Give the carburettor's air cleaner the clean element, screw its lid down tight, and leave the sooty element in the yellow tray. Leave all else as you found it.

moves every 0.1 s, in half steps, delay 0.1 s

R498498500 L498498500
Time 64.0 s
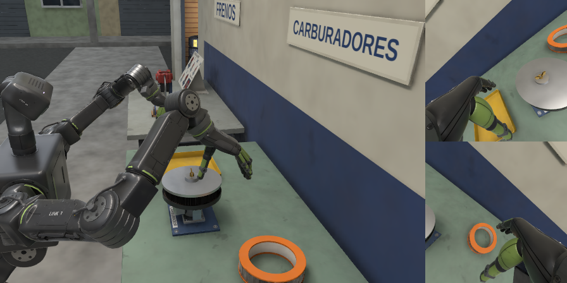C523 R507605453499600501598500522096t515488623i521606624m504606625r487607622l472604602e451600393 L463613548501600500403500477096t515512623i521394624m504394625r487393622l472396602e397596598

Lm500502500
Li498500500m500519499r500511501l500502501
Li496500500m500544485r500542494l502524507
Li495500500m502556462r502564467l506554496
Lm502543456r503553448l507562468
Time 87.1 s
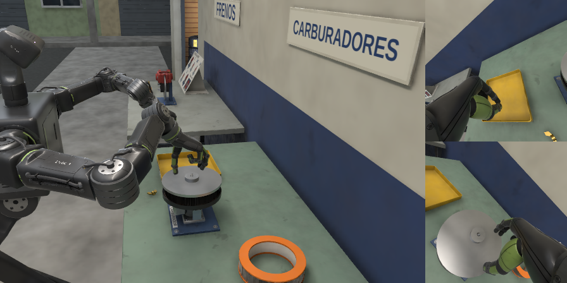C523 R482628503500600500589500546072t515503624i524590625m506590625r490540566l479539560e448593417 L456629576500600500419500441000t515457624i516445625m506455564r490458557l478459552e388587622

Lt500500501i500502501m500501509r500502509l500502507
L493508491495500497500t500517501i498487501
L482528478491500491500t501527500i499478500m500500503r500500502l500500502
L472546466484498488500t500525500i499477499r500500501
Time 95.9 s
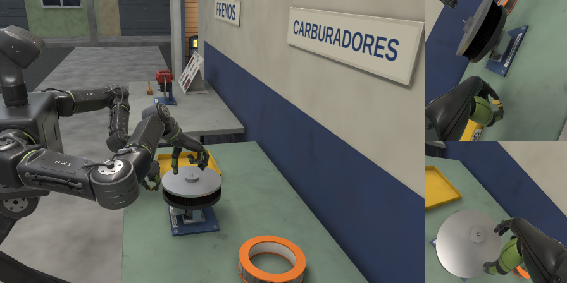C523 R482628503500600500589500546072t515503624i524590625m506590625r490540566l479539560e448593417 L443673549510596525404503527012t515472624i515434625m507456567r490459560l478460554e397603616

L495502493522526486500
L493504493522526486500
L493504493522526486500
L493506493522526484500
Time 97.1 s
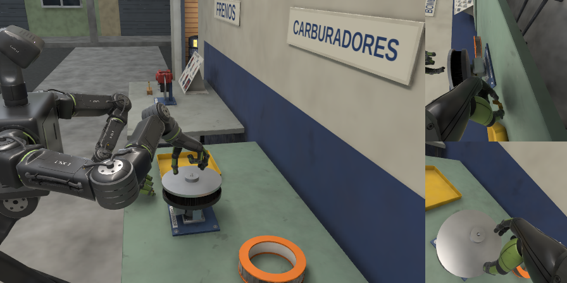C523 R482628503500600500589500546072t515503624i524590625m506590625r490540566l479539560e448593417 L441677547559566547437501577012t515472624i515434625m507456567r490459560l478460554e399612612

L498498500502502498500
L498498500
hold
hold
hold
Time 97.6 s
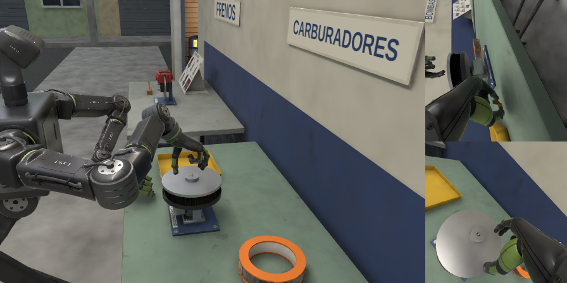C523 R482628503500600500589500546072t515503624i524590625m506590625r490540566l479539560e448593417 L441677547561564548438500579012t515472624i515434625m507456567r490459560l478460554e398614613

L500502498
L500508498
L498510500
L498510500
L498510500
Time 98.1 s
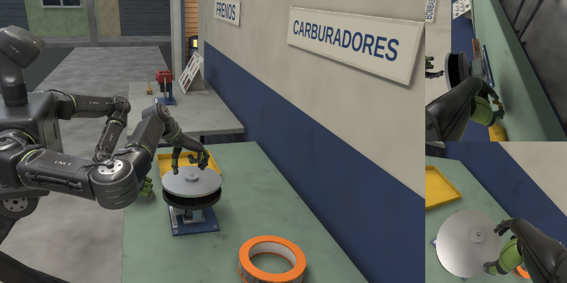C523 R482628503500600500589500546072t515503624i524590625m506590625r490540566l479539560e448593417 L442678547561564548438500579012t515472624i515434625m507456567r490459560l478460554e398615612

L498510498
L498506500
hold
L498498500t503494498i501505499
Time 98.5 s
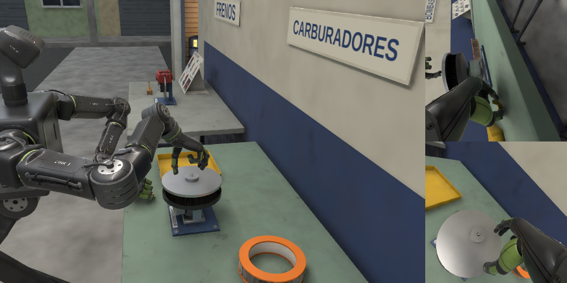C523 R482628503500600500589500546072t515503624i524590625m506590625r490540566l479539560e448593417 L442680546561564548438500579012t514472624i515435625m507456567r490459560l478460554e398616612

Lm500500499r500500499
Ll501499499
Lt502494499
hold
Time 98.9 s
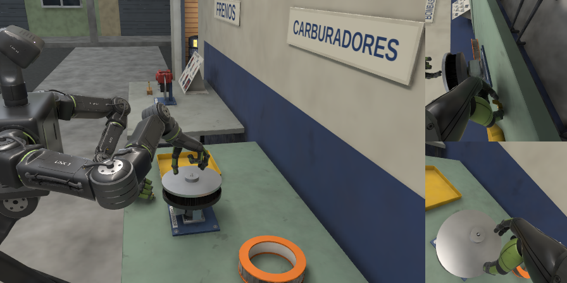C523 R482628503500600500589500546072t515503624i524590625m506590625r490540566l479539560e448593417 L442680546561564548438500579012t515472624i515435625m507456567r490459559l478460554e398616612

hold
Lt501497500i500502500
Lt500500499i499500500
Lt500503500i500498500
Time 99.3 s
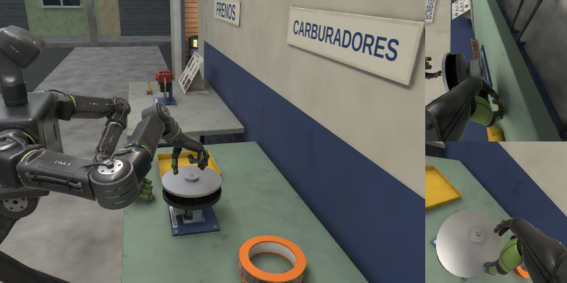C523 R482628503500600500589500546072t515503624i524590625m506590625r490540566l479539560e448593417 L441680546561564548438500579012t515472624i515434625m507456566r490459559l479459553e398616612

Lt500505500i500496500
Lt500511500i500490500m500500502r500500502l500501502
Lt500511500i500487500r500501504l500502503
L500498500t500508500i500488500m500500506r500501505
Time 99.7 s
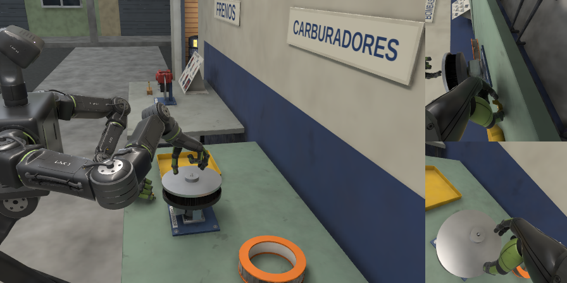C523 R482628503500600500589500546072t515503624i524590625m506590625r490540566l479539560e448593417 L441680546561564548438500579018t515477624i515431625m507456567r490459559l479459554e398616612

Lt501503500i501491500m500500506r500501504l501501503
hold
Lr500500502
Lt500497500i500501500l500500502
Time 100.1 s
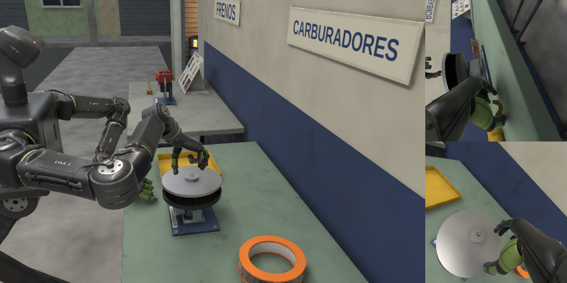C523 R482628503500600500589500546072t515503624i524590625m506590625r490540566l479539560e448593417 L442680547561564548438500579032t515484624i515418625m507456573r490460565l479461558e398616612

Lt500493500i500507500m500500499r500500499l500499500
L498486500t501489499i501512500m500500497r500500497l500499498
L496466503
L497460505494492501500t500505500i500499500m500500502r500500502l500500502
L498476502486478502500t499509501i499495500r500500502l500500502
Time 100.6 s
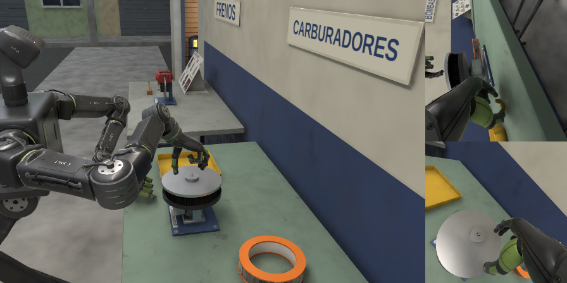C523 R482628503500600500589500546072t515503624i524590625m506590625r490540566l479539560e448593417 L442677547561564548438500579018t516475623i516428625m507456571r490460563l479460557e397614613

L500488502482470503500r500500502
L502494500482470501500r500500501l500500501e508516489
L502494500482470501500
L500492500480468501500
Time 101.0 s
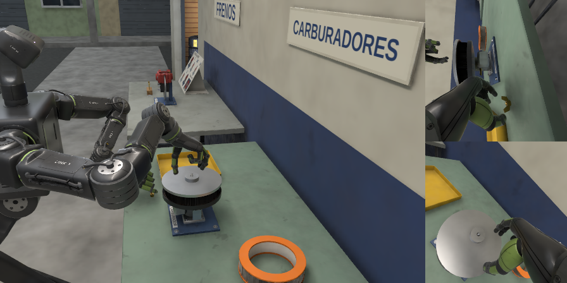C523 R482628503500600500589500546072t515503624i524590625m506590625r490540566l479539560e448593417 L441674548550571550424508565029t515483624i515423625m507456574r490460565l478460559e398616612

L498492502480468501500
L498494502482470501500
L500494502482470501500
L500492502480470503500e506510489
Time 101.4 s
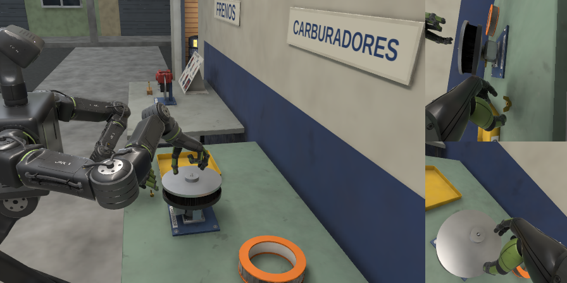C523 R482628503500600500589500546072t515503624i524590625m506590625r490540566l479539560e448593417 L441673548537579549411515543029t515484624i515423625m507456574r490460566l478461560e398621610

L500492502480470503500
L501492504482470501500
L499494504482468501500
L501494504482468501500
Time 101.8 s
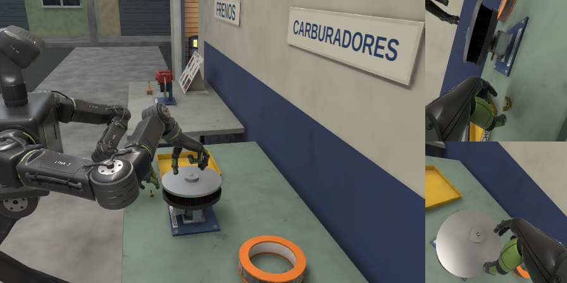C523 R482628503500600500589500546072t515503624i524590625m506590625r490540566l479539560e448593417 L441672548525587543404518519029t515484624i515423625m507456574r490460566l478461560e399624608

L501494504482470501500
L499494504480470501500
L499494504480470503500e499508496
L499494504480470503500
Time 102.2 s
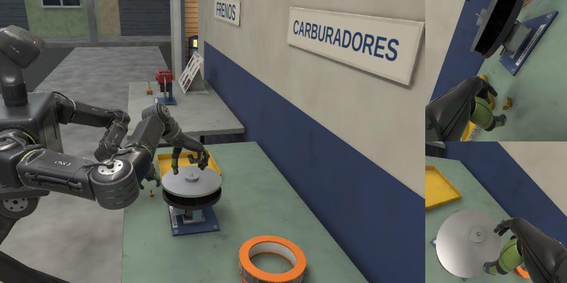C523 R482628503500600500589500546072t515503624i524590625m506590625r490540566l479539560e448593417 L441671549515593535402518493029t515484624i515423625m507456574r490460566l478461560e398628607

L501492504482470501500
L499494506482470501500
L499494506480468501500
L499494506480468501500
